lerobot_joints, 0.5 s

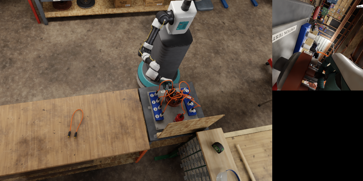R joints 33 28 100 83 -59 -119, 651 -227 980, 96 18 -22, -17 98 6, 0, tips 11 39 102, 18 63 107, 7 45 62, -11 43 56, -22 42 51. Torso joints 272. Base. Camera 1263 -780 2387, -42 17 -89, 19 98 10
{"j1.pos": 32.7, "j2.pos": 28.4, "j3.pos": 99.8, "j4.pos": 82.5, "j5.pos": -59.2, "j6.pos": -119.1, "grip.pos": 0, "thumb_x.pos": 11.0, "thumb_y.pos": 39.4, "thumb_z.pos": 102.5, "index_x.pos": 17.8, "index_y.pos": 62.8, "index_z.pos": 107.2, "middle_x.pos": 6.6, "middle_y.pos": 45.1, "middle_z.pos": 62.5, "ring_x.pos": -10.5, "ring_y.pos": 42.7, "ring_z.pos": 55.6, "little_x.pos": -22.0, "little_y.pos": 41.7, "little_z.pos": 51.3, "t1.pos": 271.9, "forward.pos": 0.0, "left.pos": 0.0, "turn_left.pos": 0.0}

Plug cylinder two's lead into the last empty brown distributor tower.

{"j1.pos": 32.5, "j2.pos": 29.0, "j3.pos": 101.6, "j4.pos": 82.4, "j5.pos": -58.8, "j6.pos": -117.9, "grip.pos": 0, "thumb_x.pos": 21.6, "thumb_y.pos": 62.9, "thumb_z.pos": 84.4, "index_x.pos": 25.1, "index_y.pos": 31.0, "index_z.pos": 83.8, "middle_x.pos": 6.6, "middle_y.pos": 44.9, "middle_z.pos": 62.6, "ring_x.pos": -10.7, "ring_y.pos": 43.0, "ring_z.pos": 55.2, "little_x.pos": -21.1, "little_y.pos": 40.8, "little_z.pos": 51.9, "t1.pos": 271.4, "forward.pos": -0.1, "left.pos": -0.1, "turn_left.pos": 0.0}
